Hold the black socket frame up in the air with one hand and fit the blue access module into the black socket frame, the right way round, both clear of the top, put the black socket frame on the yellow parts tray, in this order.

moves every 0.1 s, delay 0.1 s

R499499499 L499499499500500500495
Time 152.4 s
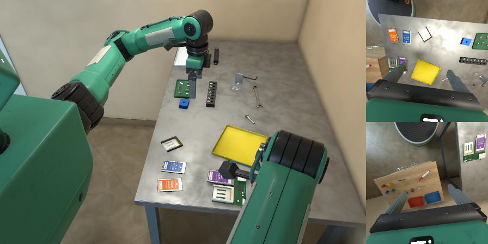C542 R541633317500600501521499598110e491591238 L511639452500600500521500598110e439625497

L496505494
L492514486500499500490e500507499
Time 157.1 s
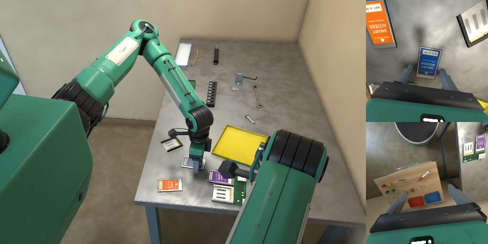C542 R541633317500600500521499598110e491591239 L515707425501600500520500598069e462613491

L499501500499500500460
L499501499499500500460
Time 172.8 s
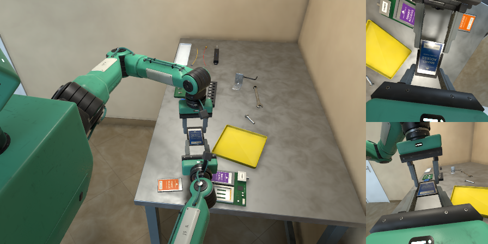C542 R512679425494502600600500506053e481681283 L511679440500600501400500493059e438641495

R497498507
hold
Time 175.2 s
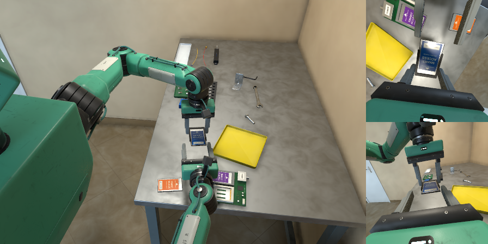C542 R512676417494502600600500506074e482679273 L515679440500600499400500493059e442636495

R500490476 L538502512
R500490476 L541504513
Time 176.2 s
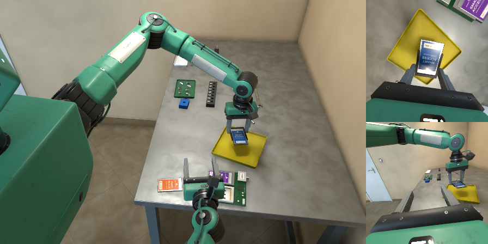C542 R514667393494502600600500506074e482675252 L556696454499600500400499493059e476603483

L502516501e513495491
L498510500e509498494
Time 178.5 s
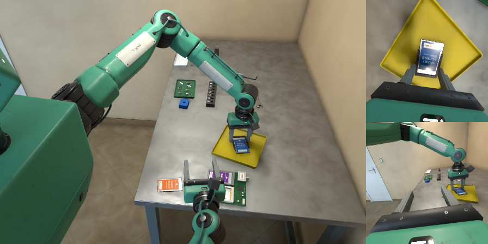C542 R514667392494501600600500506074e482675251 L557705455500600500400500493059e482600479

hold
hold
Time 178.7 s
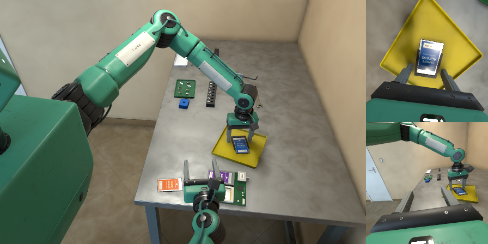C542 R514667392494501600600500506074e482675251 L557706455501600500400501493076e482600480

L499493500
L499484500
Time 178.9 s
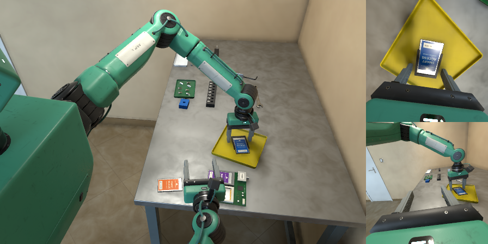C542 R514667392494501600600500506074e482675251 L557705455501600500400501493076e481600480

L498472503
L496460508
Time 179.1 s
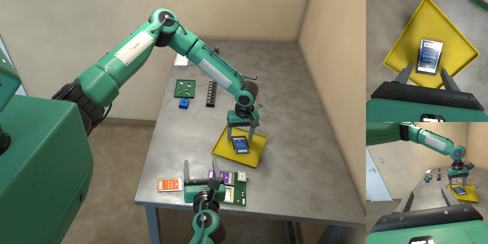C542 R514667392494501600600500506074e482675251 L557701455501600500400501493076e480600480

L496457512
L496464513
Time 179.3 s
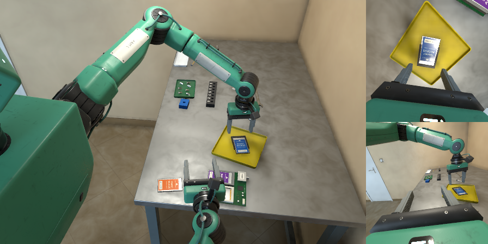C542 R514667392494501600600500506074e482675251 L556692457501600500400501493076e476599483

L496474512
L497482510
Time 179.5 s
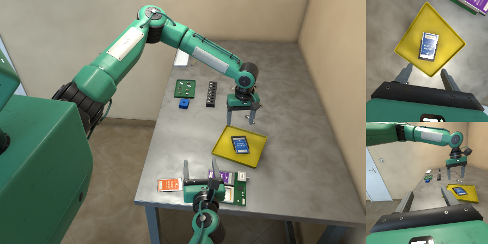C542 R514667392494501600600500506074e482675251 L555684461501600500400501493076e470599486

L497489506
hold
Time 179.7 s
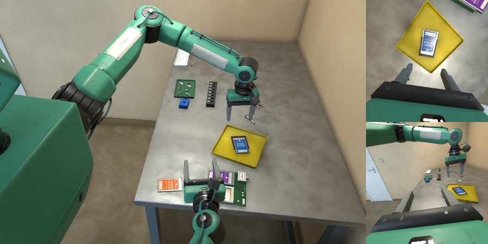C542 R514667392494501600600500506074e482675251 L555682463501600500400501493076e469599486

L498497500
L499498499
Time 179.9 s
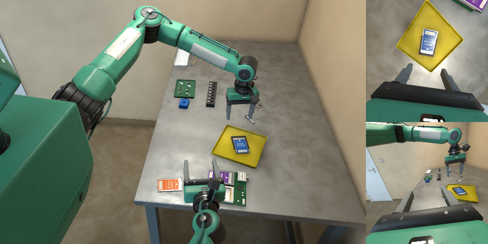C542 R514667392494501600600500506074e482675251 L555682463501600500400501493076e468599487

hold
hold
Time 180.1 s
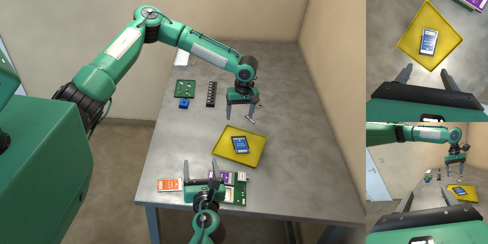C542 R514667392494501600600500506074e482675251 L555682463500600500400501493076e468599487

hold
hold
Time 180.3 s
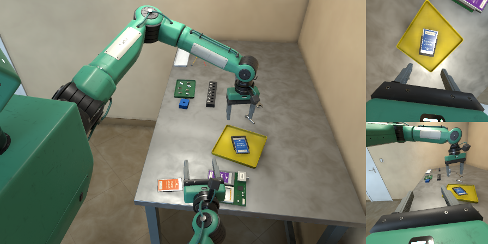C542 R514667392494501600600500506074e482675251 L555682463500600500400501493076e468599487

hold
hold
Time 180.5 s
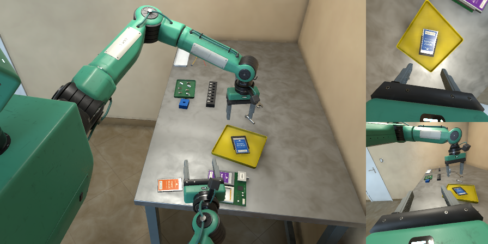C542 R514667392494501600600500506074e482675251 L555682463500600500400501493076e468599487

hold
hold
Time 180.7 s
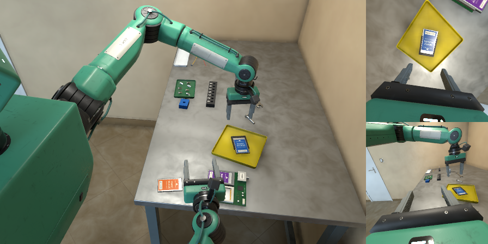C542 R514667392494501600600500506074e482675251 L555682463501600500400501493076e468599487

hold
hold
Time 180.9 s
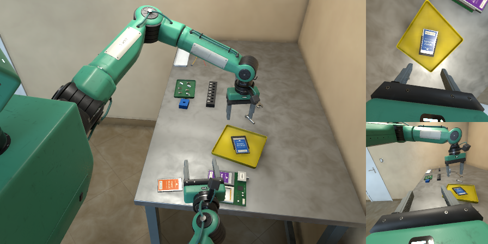C542 R514667392494501600600500506074e482675251 L555682463501600500400501493076e468599487

done
